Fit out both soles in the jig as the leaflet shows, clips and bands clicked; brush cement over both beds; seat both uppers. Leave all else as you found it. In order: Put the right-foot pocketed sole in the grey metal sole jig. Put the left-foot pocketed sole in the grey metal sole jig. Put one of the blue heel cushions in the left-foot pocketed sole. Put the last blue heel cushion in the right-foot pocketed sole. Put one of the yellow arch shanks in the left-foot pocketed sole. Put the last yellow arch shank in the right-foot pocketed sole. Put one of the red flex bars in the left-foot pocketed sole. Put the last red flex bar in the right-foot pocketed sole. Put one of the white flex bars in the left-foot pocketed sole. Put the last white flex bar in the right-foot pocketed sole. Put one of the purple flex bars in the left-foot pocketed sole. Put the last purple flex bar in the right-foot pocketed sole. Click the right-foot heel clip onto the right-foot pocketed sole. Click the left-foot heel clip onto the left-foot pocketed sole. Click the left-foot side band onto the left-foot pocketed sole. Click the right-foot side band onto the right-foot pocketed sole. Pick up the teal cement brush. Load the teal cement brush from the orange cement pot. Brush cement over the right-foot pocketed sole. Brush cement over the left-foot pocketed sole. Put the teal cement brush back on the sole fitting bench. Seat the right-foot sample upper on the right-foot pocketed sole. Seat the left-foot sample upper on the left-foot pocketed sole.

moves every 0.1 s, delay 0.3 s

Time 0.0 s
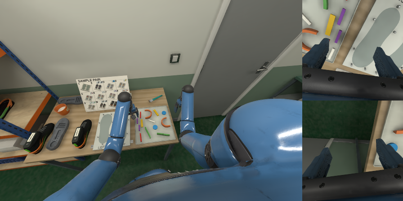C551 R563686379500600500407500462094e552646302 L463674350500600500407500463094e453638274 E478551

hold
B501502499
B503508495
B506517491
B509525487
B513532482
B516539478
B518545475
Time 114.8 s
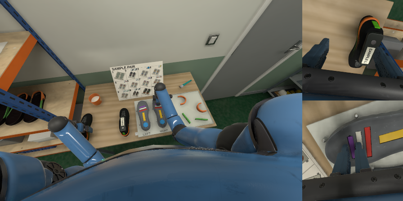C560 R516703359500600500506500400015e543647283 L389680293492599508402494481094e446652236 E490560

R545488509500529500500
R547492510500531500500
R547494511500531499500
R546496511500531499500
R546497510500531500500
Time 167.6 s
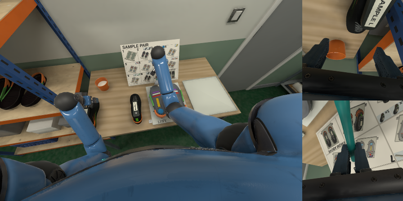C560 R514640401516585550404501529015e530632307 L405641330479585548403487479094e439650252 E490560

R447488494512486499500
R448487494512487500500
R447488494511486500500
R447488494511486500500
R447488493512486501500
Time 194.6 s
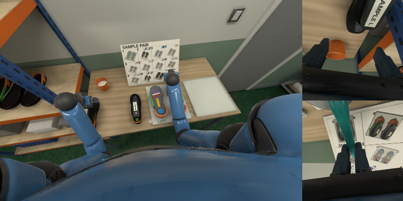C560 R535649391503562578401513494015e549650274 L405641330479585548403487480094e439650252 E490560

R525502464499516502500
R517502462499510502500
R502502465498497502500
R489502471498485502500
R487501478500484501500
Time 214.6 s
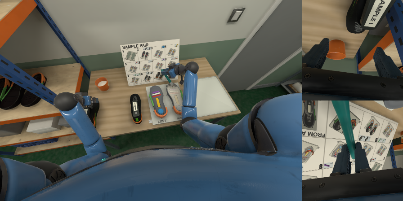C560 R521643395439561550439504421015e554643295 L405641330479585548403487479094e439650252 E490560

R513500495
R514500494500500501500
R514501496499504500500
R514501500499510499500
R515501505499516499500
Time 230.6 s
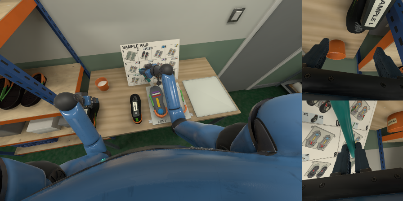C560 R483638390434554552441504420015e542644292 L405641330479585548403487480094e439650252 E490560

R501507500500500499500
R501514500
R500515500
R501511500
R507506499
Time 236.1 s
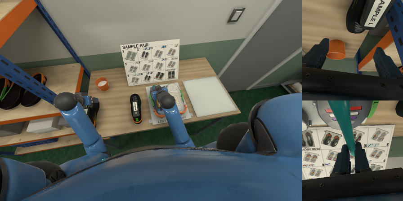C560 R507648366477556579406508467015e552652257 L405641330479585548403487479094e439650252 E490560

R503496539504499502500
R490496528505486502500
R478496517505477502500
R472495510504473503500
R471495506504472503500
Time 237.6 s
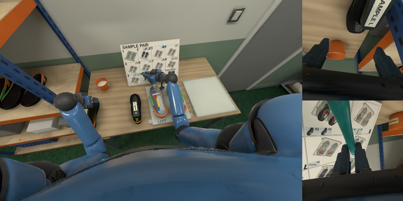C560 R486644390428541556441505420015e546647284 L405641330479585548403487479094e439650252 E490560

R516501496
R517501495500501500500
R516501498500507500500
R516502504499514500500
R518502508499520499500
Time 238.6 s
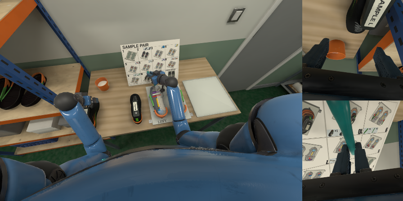C560 R499645392451542576417504444015e547650274 L405641330479585548403487479094e439650252 E490560

R515503474498518498500
R503503463498507498500
R492502459498494498500
R486502459499485498500
R488502458499484498500
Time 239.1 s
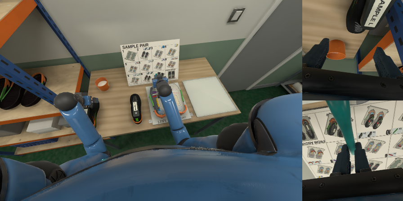C560 R511647382488547587402505483015e549651262 L405641330479585548403487479094e439650252 E490560

R494502459499488498500
R508503467499501497500
R520503475499514497500
R519501483500517499500
R514500488501514501500
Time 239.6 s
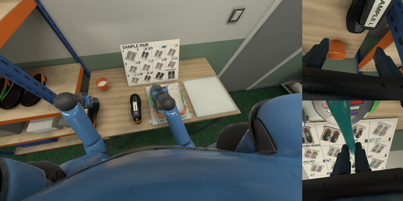C560 R508648359474550583407509466015e558651245 L405641330479585548403487480094e439650252 E490560

R510500490501511501500
R509500491501511501500
R513500494501517501500
R519500496500523500500
R521500495500525500500
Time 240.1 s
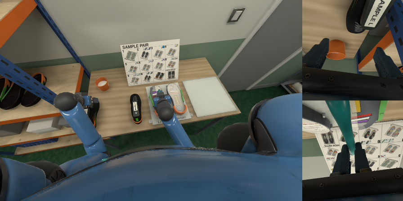C560 R516648351497549587401509491015e564650242 L405641330479585548403487479094e439650252 E490560

R521500494501525501500
R517499492501522503500
R512499491501518503500
R507499495501510502500
hold
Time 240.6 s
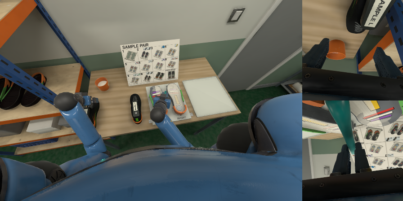C560 R526648348532549581406507533015e559651249 L405641330479585548403487479094e439650252 E490560

R500500500
hold
hold
hold
R495487502498499501500
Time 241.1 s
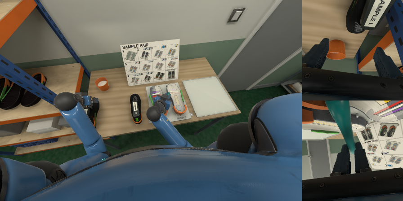C560 R529648346541549577411504545015e558651250 L405641330479585548403487479094e439650252 E490560

R487477504495497502500
R470483509490494505500
R455496515485491507500
R449504517482489507500
R449507516481488507500
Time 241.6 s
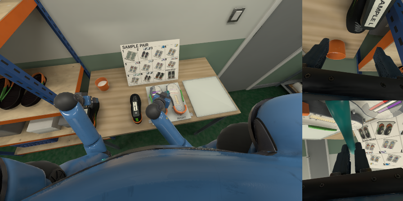C560 R524642348537554576409504542015e550652258 L405641330479585548403487479094e439650252 E490560

R450507514481488507500
R450507514482489506500
R450508514483488505500
R450509514483488505500
R451511514483488505500
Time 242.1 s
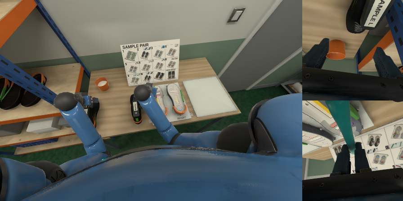C560 R497645356515580558402503521014e530646279 L405641330479585548403487479094e439650252 E490560

R452515513482489503500
R454519512481489501500
R457522511480490499500
R461522510482491499500
R465521509485492500500
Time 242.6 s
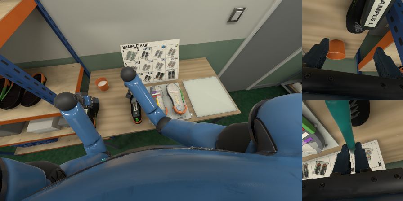C560 R469651363500596529400501498015e515633297 L405641330479585548403487479094e439650252 E490560

R474521506490494500500
R486522503495497500500
R495520501498499501500
R499516500
R500514500500500500500
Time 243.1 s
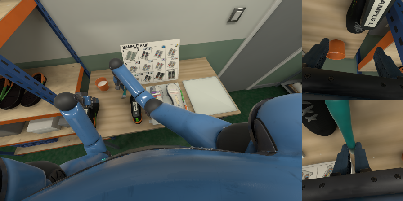C560 R451663368501600501401501483015e504616309 L405641330479585548403487479094e440650252 E490560

R500513500
R500512500
R501513499
R501511500
R500505500
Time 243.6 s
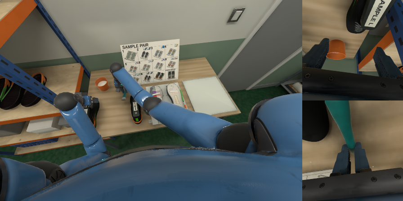C560 R450671368500600500402500483015e504616309 L405641330479585548403487479094e439650252 E490560

R500501500
R500501500
hold
R497491501502499500500
R493476504505498501500
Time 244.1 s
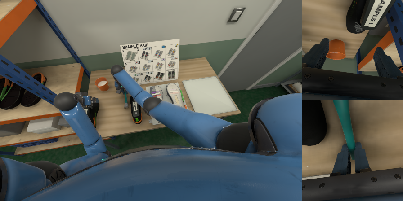C560 R450674368500600500402500483014e504616309 L405641330479585548403487479094e439650252 E490560

R484463508512495502500
R473458513520492504500
R466458516525490506500
R463458517527489507500
R461459518528489508500
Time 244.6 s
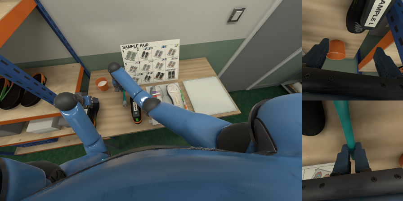C560 R445663371497599513403500477014e501617306 L405641330479585548403487480094e439650252 E490560

R460460517527489510500
R460461516527488511500
R460462516527488513500
R460463515526488514500
R460464514525488515500
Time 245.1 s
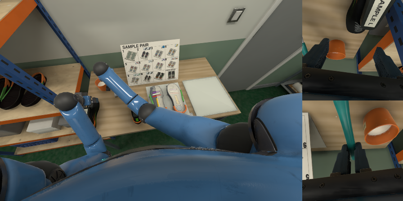C560 R424640380475578557409502458014e497619299 L405641330479585548403487479094e439650252 E490560

R464474512522489515500
R470488510518491513500
R481504506512494509500
R493518502
R499527500
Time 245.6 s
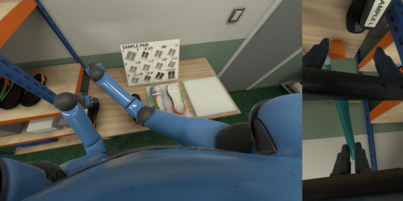C560 R402623388446537575420503441014e497619297 L405641330479585548403487479094e439650252 E490560

R501528500
R501527499500500500500
R500525500
R500518500
hold
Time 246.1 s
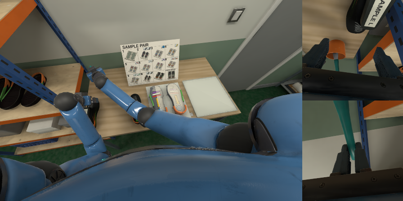C560 R399634389441528576422503438014e498621297 L405641330479585548403487479094e439650252 E490560

R501495499
R500484500
R500479500
R500476500
R500478500
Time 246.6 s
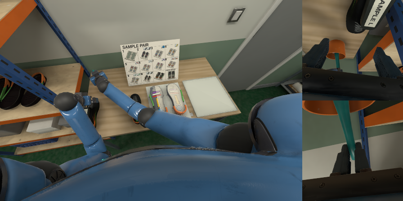C560 R399638389441528576422503438014e498621296 L405641330479585548403487479094e439650252 E490560

R500479500
R500486500
R500494500
hold
hold
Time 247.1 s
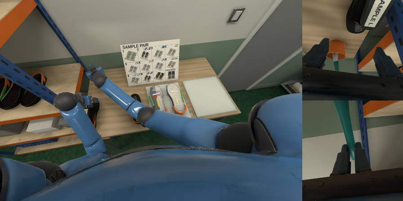C560 R399626389441528576422503438014e497620297 L405641330479585548403487479094e439650252 E490560

hold
hold
hold
R504485500500501500500
R512472501499504499500
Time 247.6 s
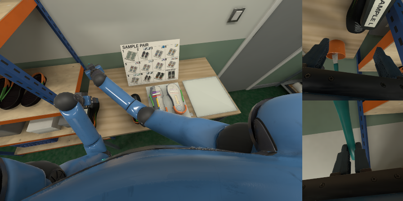C560 R399626389441528576422503438014e497620297 L405641330479585548403487479094e439650252 E490560

R530478503497509497500
R547491505495514496500
R555499507495517496500
R556503508494518496500
R556505507494519496500
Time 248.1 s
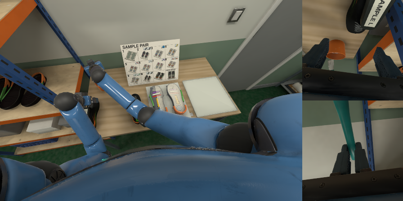C560 R408618390449533580416504445014e500623296 L405641330479585548403487480094e439650252 E490560

R556506506494519496500
R556507506493518497500
R556507505493518497500
R556507505493518497500
R556508505493518498500
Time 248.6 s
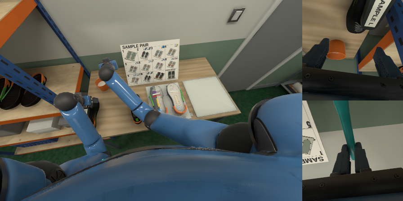C560 R439620393480545587403505475014e506628296 L405641330479585548403487480094e439650252 E490560

R556509504492518499500
R555510504492518499500
R555510504493518499500
R555511503493518500500
R555511502493518500500
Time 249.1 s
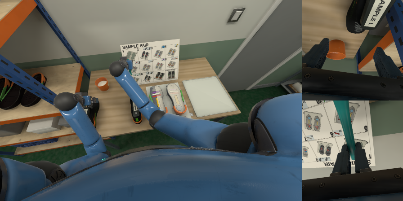C560 R469624396510557582400507507014e512630298 L405641330479585548403487480094e439650252 E490560

R554511502493517501500
R553512502493517501500
R552513502493517502500
R551514502493517502500
R549516502493516502500
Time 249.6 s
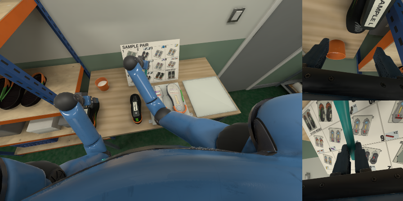C560 R499630398534567566408509538014e520631303 L405641330479585548403487480094e439650252 E490560

R540516501495513502500
R529515500497510502500
R515509500498505501500
R504503500
R499499500500500500500
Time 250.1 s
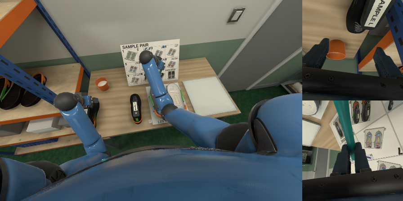C560 R525639399547575546422512561014e528631307 L405641330479585548403487480094e439650252 E490560

hold
hold
hold
R499507499
R499514499
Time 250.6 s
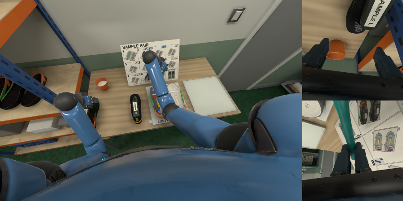C560 R527640399548576544423512563014e529631308 L405641330479585548403487479094e439650252 E490560

R500515499
R499512499
R494506496501500499500
R489502493
R487501490
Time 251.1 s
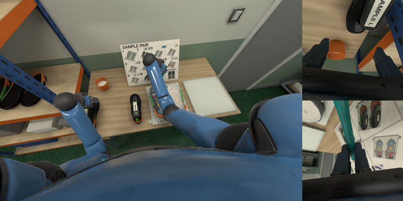C560 R527646399548576544423512563014e529633306 L405641330479585548403487479094e439650252 E490560

R487501489500499500500
R486501493500493500500
R484501498499486500500
R480501501499480500500
R477502500499476500500
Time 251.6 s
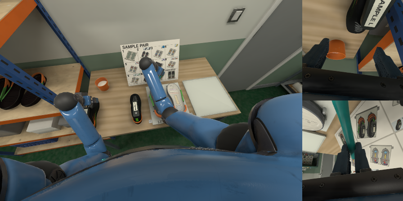C560 R521647394548575546422512561014e527635302 L405641330479585548403487479094e439650252 E490560

R475503490498474501500
R475504480496472501500
R477505475496472501500
R481505472496475501500
R494503467497484501500
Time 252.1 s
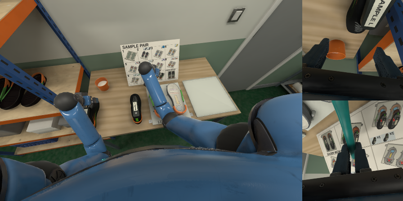C560 R508649391524577559404513523014e530640294 L405641330479585548403487480094e439650252 E490560

R509502463498495501500
R519502462498505502500
R522502463498510502500
R518503463498507502500
R510503464498501503500
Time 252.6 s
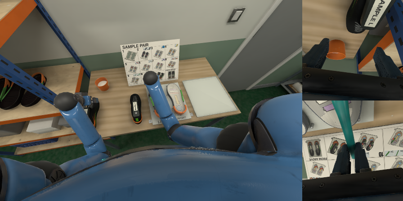C560 R505650373505581559401512493014e538647280 L405641330479585548403487480094e439650252 E490560

R499502471498493502500
R492501479499487501500
R496500484500489500500
R501500486501493499500
R497499488502490499500
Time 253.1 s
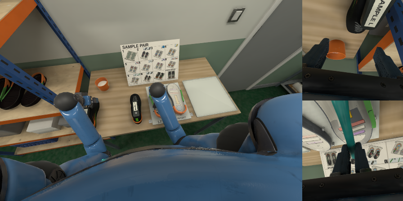C560 R510651355501583556401507492014e545651268 L405641330479585548403487480094e439650252 E490560

R490500490501485500500
R486500491501481500500
R484500490500479500500
R484500489500479500500
R485500488500480499500
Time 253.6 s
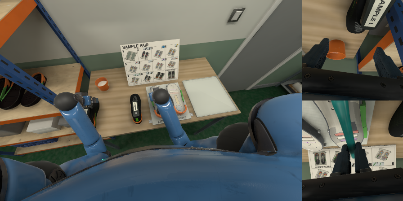C560 R507651349489581557405509469014e549651261 L405641330479585548403487480094e439650252 E490560

R488499488501481499500
R491499489501484499500
R496500493501491499500
R499500498
hold
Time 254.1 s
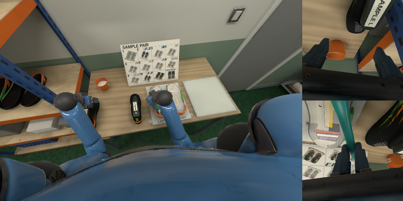C560 R499651342469581550424511436014e551652259 L405641330479585548403487480094e439650252 E490560

R500500500
R501500501500501500500
R503500505499507501500
R507500509499513502500
R511500511500517502500
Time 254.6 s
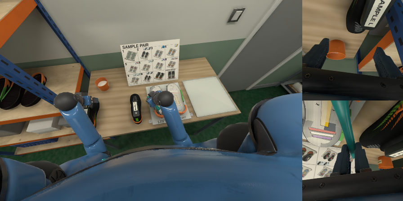C560 R498651341468581549428512432014e551652258 L405641330479585548403487479094e439650252 E490560

R514499512500520501500
R516499511500522501500
R517500509501522501500
R515500508501520501500
R512500509501518501500
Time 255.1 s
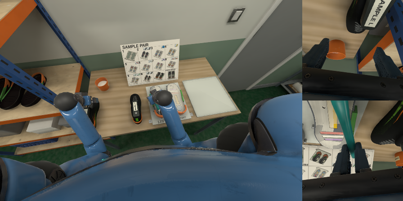C560 R504651347481581555411509456014e549651260 L405641330479585548403487479094e439650252 E490560

R505500511501512501500
R499500514500507501500
R503499517501510501500
R509499519502514499500
R503498527503510498500
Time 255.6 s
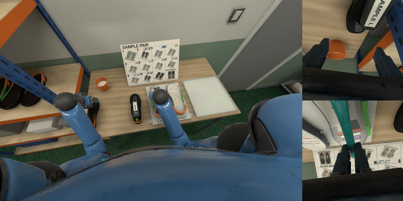C560 R509651352497580560401507485014e547651264 L405641330479585548403487479094e439650252 E490560

R493497535504502497500
R484497537504495497500
R479497537504491498500
R482497537504494499500
R488497537504501499500
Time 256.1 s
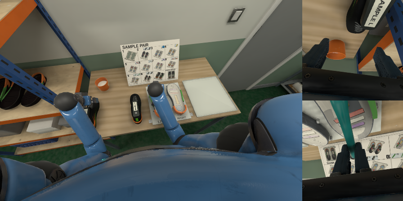C560 R509651367508577563401511499014e540649275 L405641330479585548403487479094e439650252 E490560

R502496534505512499500
R515495529506522500500
R522494525506527499500
R525494521506527499500
R525496511505526499500
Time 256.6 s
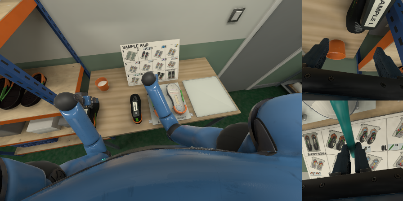C560 R504649387514572568401513506014e533643288 L405641330479585548403487479094e439650252 E490560

R524497502503524499500
R521497498502521499500
R518498499502517499500
R515499504501510499500
R512498510501504499500
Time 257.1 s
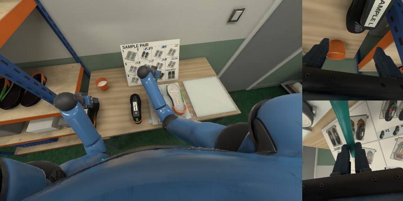C560 R517647394546566559416512553014e528638297 L405641330479585548403487479094e439650252 E490560

R512498511
R512499508
R502500500501499499500
R490500493
R486500489
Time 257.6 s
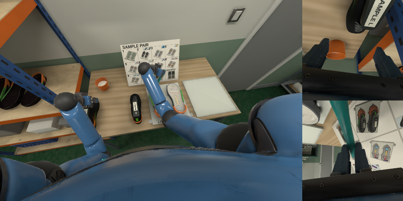C560 R525646398555564553424512564014e529636300 L405641330479585548403487480094e439650252 E490560

R486501489500498500500
R484502494500490500500
R482502499500483500500
R478502499499477500500
R474502494498473501500
